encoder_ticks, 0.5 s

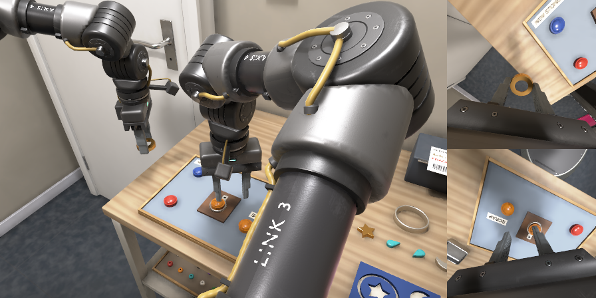R joints 116 5 -113 93 -68 25 140, 520 -53 68, 0 -1 -100, -61 79 0, 44. L joints 119 24 -118 97 -71 24 -74, 549 211 82, 0 0 -100, -82 -57 0, 44. Torso joints 569. Camera 126 -305 546, 65 44 -61, 53 -85 -4
3373,2103,761,3111,1274,2335,3642,44,3405,2316,702,3149,1236,2327,1200,44,569

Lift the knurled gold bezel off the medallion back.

3366,2050,750,3092,1303,2332,3603,44,3405,2316,702,3148,1236,2327,1200,34,569
